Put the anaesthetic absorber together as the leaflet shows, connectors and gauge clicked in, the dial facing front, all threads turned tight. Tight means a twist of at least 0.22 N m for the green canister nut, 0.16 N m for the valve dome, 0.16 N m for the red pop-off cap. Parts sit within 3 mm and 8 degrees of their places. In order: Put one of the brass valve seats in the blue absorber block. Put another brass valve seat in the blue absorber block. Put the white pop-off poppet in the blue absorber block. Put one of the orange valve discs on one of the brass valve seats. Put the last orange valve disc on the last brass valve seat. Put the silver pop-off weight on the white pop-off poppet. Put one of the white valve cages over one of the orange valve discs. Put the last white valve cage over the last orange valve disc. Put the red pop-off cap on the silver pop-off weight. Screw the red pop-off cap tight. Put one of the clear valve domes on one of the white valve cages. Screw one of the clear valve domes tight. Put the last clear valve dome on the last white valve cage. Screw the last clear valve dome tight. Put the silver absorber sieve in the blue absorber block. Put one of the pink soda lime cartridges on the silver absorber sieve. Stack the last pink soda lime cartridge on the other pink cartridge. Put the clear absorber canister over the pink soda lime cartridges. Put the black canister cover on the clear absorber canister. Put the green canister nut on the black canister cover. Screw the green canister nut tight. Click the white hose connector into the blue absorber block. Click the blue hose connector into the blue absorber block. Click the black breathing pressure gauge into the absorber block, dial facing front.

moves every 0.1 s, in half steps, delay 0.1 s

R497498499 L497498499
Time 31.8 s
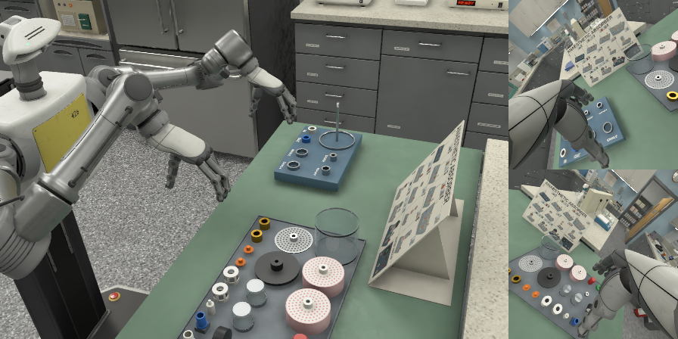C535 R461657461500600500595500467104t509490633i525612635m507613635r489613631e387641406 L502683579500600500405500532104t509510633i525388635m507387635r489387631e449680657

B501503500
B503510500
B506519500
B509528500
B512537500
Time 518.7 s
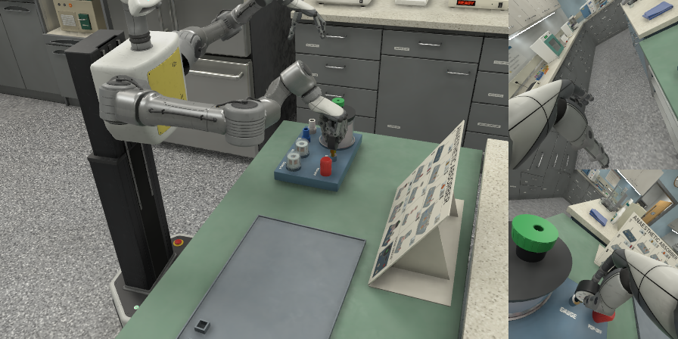C535 R551712589503600493589494455010t515531634i518565635m507549567r489547560e483657525 L541674719499600500400499496104t509510633i525388635m507387635r489387631e462674767

Rt503529490
Rt503529490
R497500499t503529490
Rt503529490
R497502499t503529490
Rt503529490i503475489
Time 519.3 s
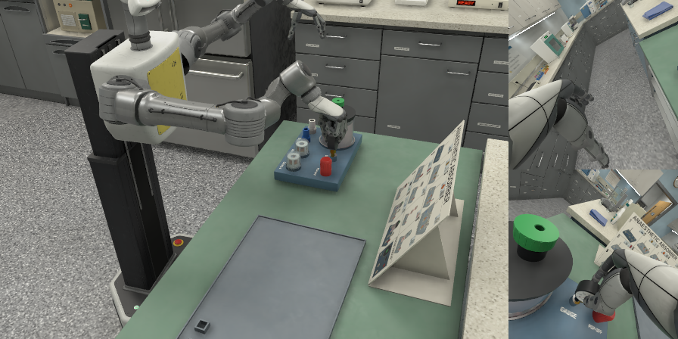C535 R551712589503600493589494455010t515531634i518565635m507549567r489547560e483657525 L541674719499600500400499496104t509510633i525388635m507387635r489387631e462674767

Rt503529490
R497504497t503529490
R497502497t503529490
R497498499t503529490
R497500499t504529489i500474488
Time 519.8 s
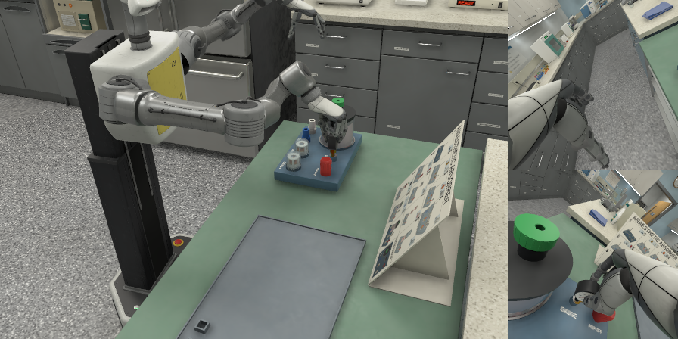C535 R551712589503600493589494455009t515532634i522565635m507549567r489547560e483657525 L541674719499600500400499496104t509510633i525388635m507387635r489387631e462674767

R497498499t504529489
R498496501t504529489
Rt504529490i502474489
Rt504529490
R499494498t504529489
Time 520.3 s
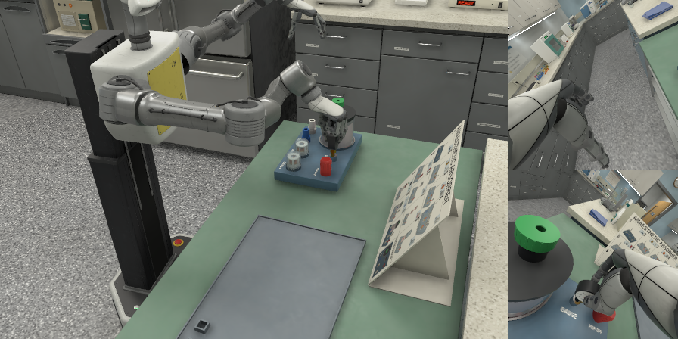C535 R551712589503600493589494455010t515532634i519565635m507549567r489547560e484657525 L541674719499600500400499496104t509510633i525388635m507387635r489387631e462674767

R498496496t504528490
R498500496t504528490i502473488
R497502499t504528490
R497502499
R497504499
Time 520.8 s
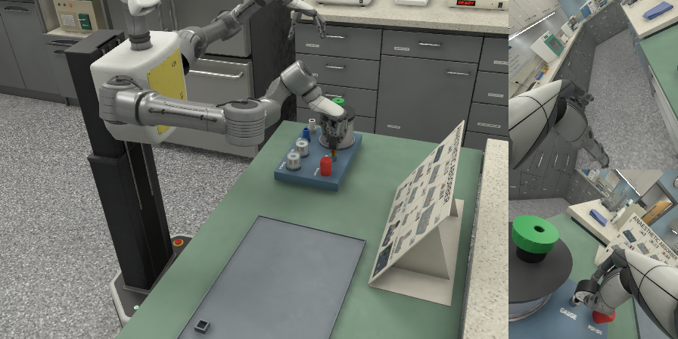C535 R551712589503600493589494455009t516532634i522565636m507549567r489547560e484658525 L541674719499600500400499496104t509510633i525388635m507387635r489387631e462674767

hold
R495502498
R496500495
R497498493
R496498495
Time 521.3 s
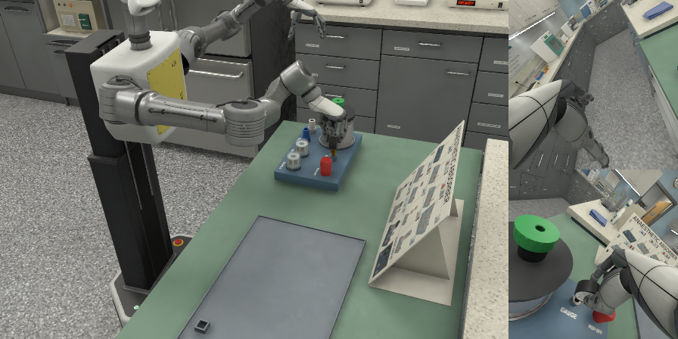C535 R551712589503600493589494455009t516532634i522565636m507549567r489547560e483658525 L541674719499600500400499496104t509510633i525388635m507387635r489387631e462674767

R493496499
R492498501
R496500502
Rt506528489i500473487
R499502498t507528489
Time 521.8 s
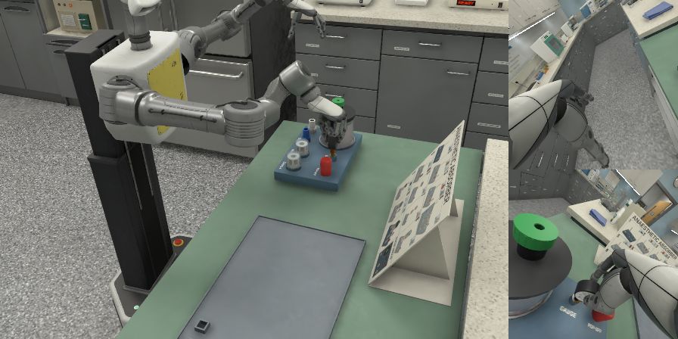C535 R551712589503600493589494455009t516532634i522565636m507549567r489547560e483658525 L541674719499600500400499496104t509510633i525388635m507387635r489387631e462674767

Rt507528490
R497502497t507528490i502474489
Rt507528490i503474489
R497498497t507528489
R496498500t508528490i500473488
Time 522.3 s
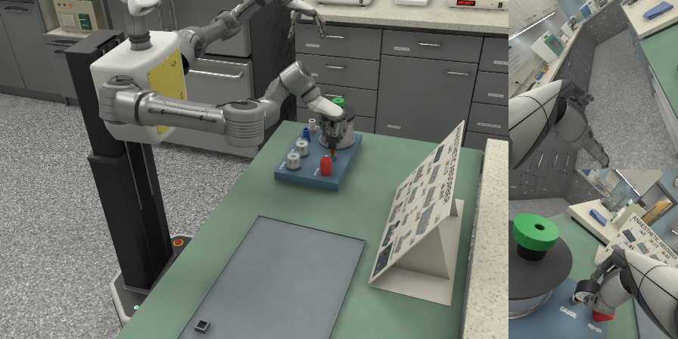C535 R551712589503600493589494455009t516532634i521565635m507549567r489547560e483658525 L541674719499600500400499496104t509510633i525388635m507387635r489387631e462674767

Rt508528490i503473488
R499496503t507528490i504474489
R497496503t508528490
R496498502t507528489
R497502499t507528490i498472487
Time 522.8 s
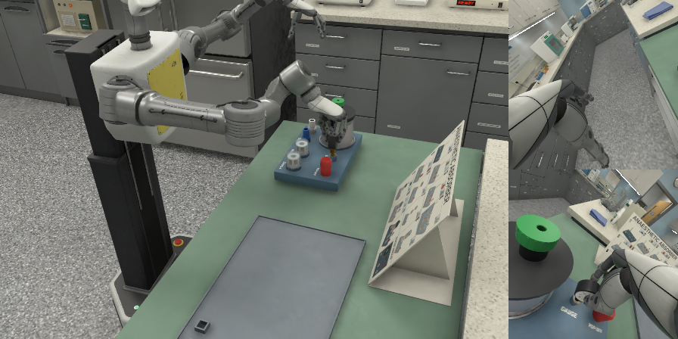C535 R550712589503600493589494455008t516533634i526565636m507549567r489547560e484658525 L541674719499600500400499496104t509510633i525388635m507387635r489387631e462674767

Rt508527490i496471486
R497504497t508527490i497472487
Rt509528490i503474489
R497506497t509528490
Rt508528490
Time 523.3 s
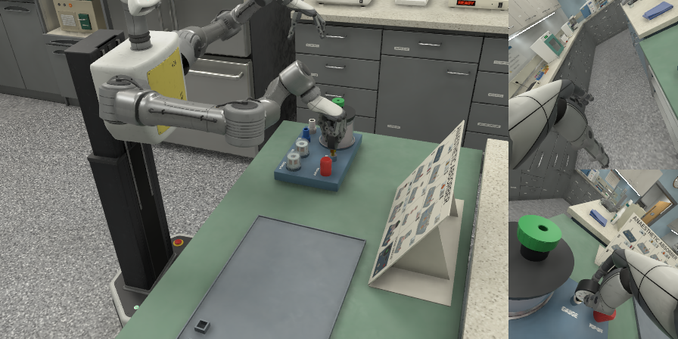C535 R551712590503600493589494455009t516532634i517566635m507549567r489547560e484658525 L541674719499600500400499496104t509510633i525388635m507387635r489387631e462674767

R497504497t508528490
Rt508527490
R497500497t508528490
R498498496t508528490
R498500496t508528490
R497502497t508528490
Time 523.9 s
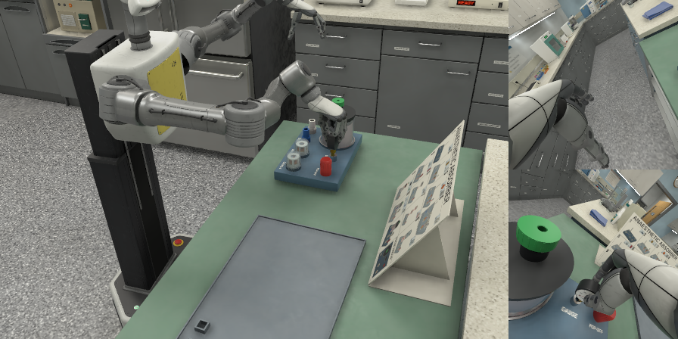C535 R551712589503600493589494455009t516532634i517566635m507549567r489547560e484658525 L541674719499600500400499496104t509510633i525388635m507387635r489387631e462674767

Rt508528490
R497504497t508528490
Rt507527490
R499500498t507527490
R502500499t507527490
R499500498t507527490i505473488
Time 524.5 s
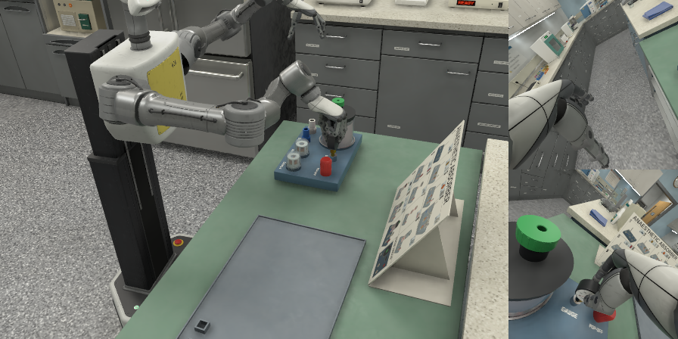C535 R551712589503600493589494455009t516532634i517566635m507549567r489547560e484658525 L541674719499600500400499496104t509510633i525388635m507387635r489387631e462674767

R498496496t507528490
R499496494t507528490
Rt507528490
R498494496
hold
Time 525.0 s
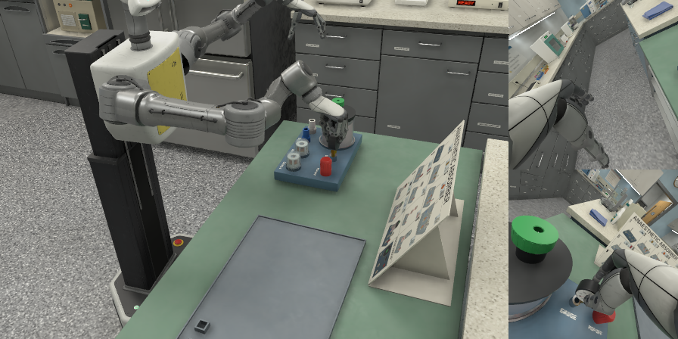C535 R551712589503600493589494455009t516532634i517566635m507549567r489547560e484658525 L541674719499600500400499496104t509510633i525388635m507387635r489387631e462674767

R497498499
R497502499
R497504499
hold
R496504500
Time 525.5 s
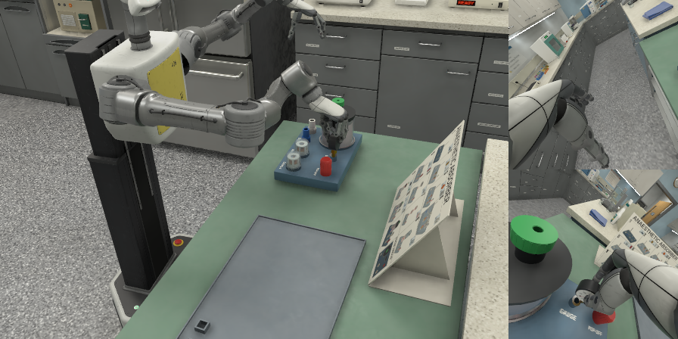C535 R552712589503600493589494455009t516532634i517566635m507549567r489547560e484658525 L541674719499600500400499496104t509510633i525388635m507387635r489387631e462674767

hold
R497500497
R495498493
hold
R495498498
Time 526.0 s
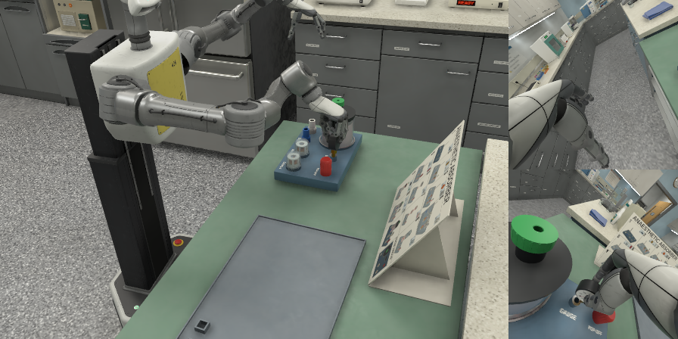C535 R551712588503600493589494455009t516532634i517566635m507549567r489547560e483658525 L541674719499600500400499496104t509510633i525388635m507387635r489387631e462674767

R493498499
R496498500
R498500501
Rt505527490
R499502498
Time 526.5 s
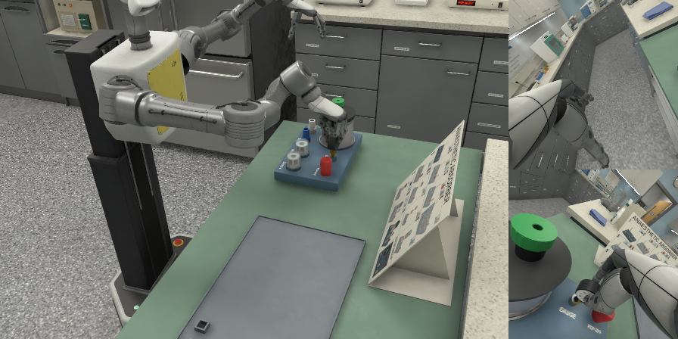C535 R551712589503600493589494455009t516532634i517566635m507549567r489547560e483658525 L541674719499600500400499496104t509510633i525388635m507387635r489387631e462674767

R498502496
hold
R497500497t504528490
R494498496t504528490
Rt504527490
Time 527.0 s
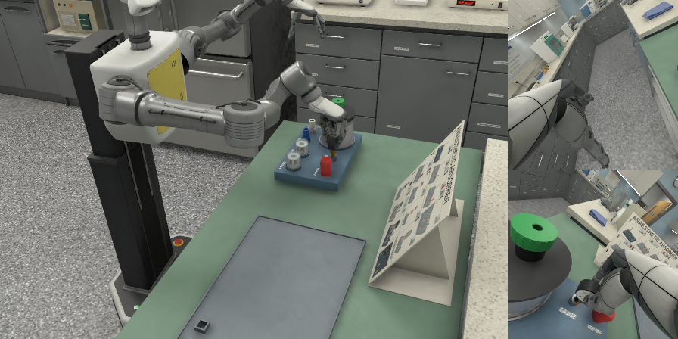C535 R551712588503600493589494455009t516532634i517566635m507549567r489547560e483658524 L541674719499600500400499496104t509510633i525388635m507387635r489387631e462674767

R496498500t504527490
R494496502t503527490
Rt503527490
R496500500t503527490i505472488
Rt503527490
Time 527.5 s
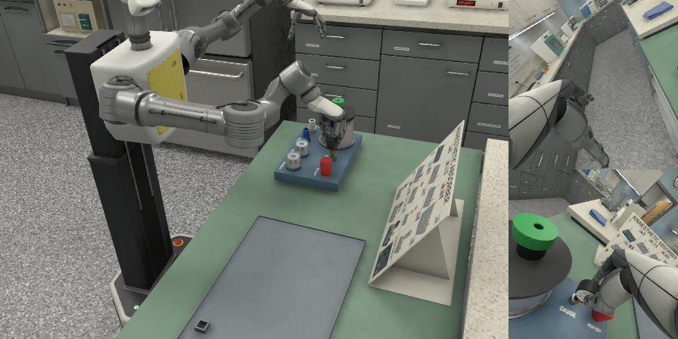C535 R550712589503600493589494455009t516532634i517566635m507549567r489547560e483658524 L541674719499600500400499496104t509510633i525388635m507387635r489387631e462674767

R497502497t503527490i505473488
Rt503527490i504472488
R499502498t503527490
Rt503528490i505473488
R496500500t503528490
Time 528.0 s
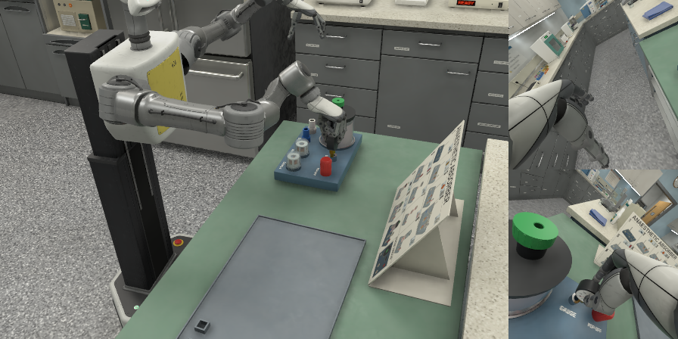C535 R550712589503600493589494455009t516532634i517566635m507549567r489547560e483659524 L541674719499600500400499496104t509510633i525388635m507387635r489387631e462674767

R496498500t502527490
Rt502527490i504472488
R496496502t503527490
Rt503527490
R496500502t503527490
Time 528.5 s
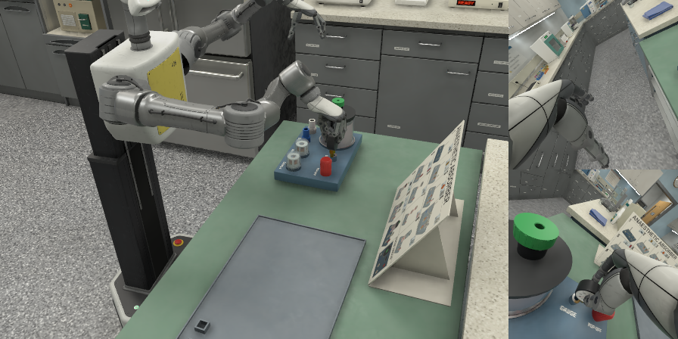C535 R550712589503600493589494455009t516532634i518566635m507549567r489547560e483659525 L541674719499600500400499496104t509510633i525388635m507387635r489387631e462674767

Rt502527490
R497502499t502527490
Rt502527490
R498502496t502527490
R498502494t502527490
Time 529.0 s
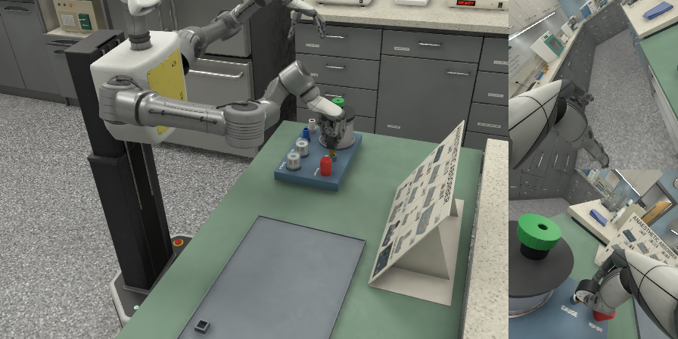C535 R550712589503600493589494455009t516532634i518566635m507549567r489547560e483659525 L541674719499600500400499496104t509510633i525388635m507387635r489387631e462674767

R497500499t502527490
R498500501t502527490
R500498500t502527490
R500496500t502527490
Rt502527490
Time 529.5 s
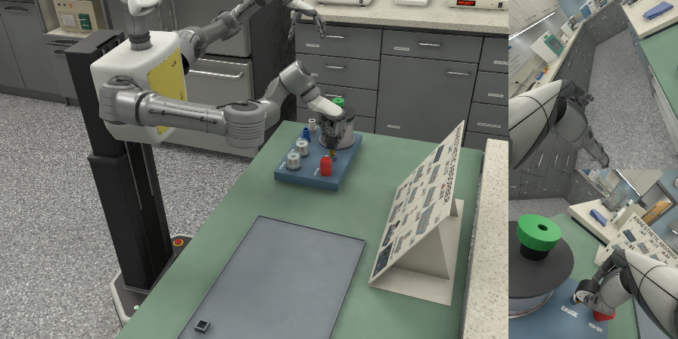C535 R550712589503600493589494455009t516532634i518566635m507549567r489547560e484659525 L541674719499600500400499496104t509510633i525388635m507387635r489387631e462674767

R498496501t502527490
R498494501t502527490
Rt502527490
R499500498t502527490
R499502498t502527490
